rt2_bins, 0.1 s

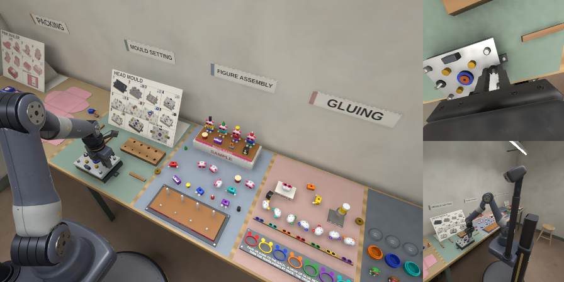R 431 177 865, 0 0 -100, -3 -100 0, 21. Base. Camera 48 -525 1736, 61 29 -74, 43 -90 0

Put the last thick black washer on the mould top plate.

0 128 128 128 128 128 128 255 128 128 128
